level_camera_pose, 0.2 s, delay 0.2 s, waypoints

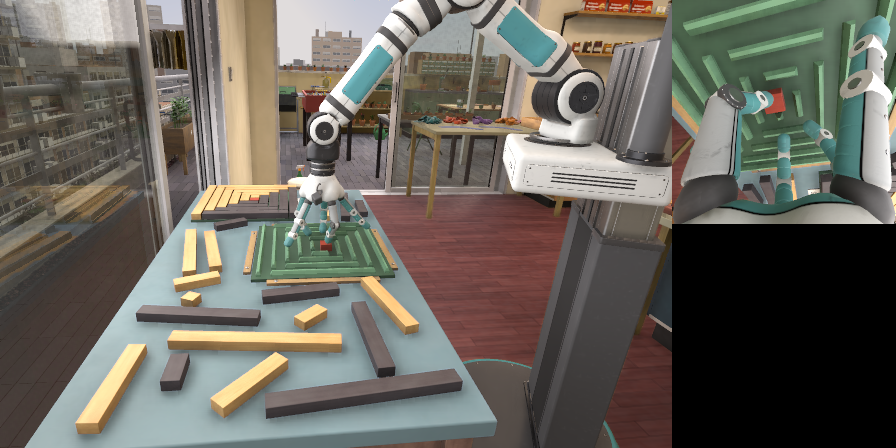R -26 377 927, 0 100 0, -52 0 85, 52, tips 0 -34 147, 104 -34 137, 20 28 147, -20 28 147, -110 -36 132. Base. Camera 424, 1 36 93, 100 -3 0
R494594482500600500448500585052t500500500i500500500m500500500r500500500l500500500 B500500500

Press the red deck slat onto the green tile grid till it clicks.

R492595484500600500448500585053i504499496l498500498
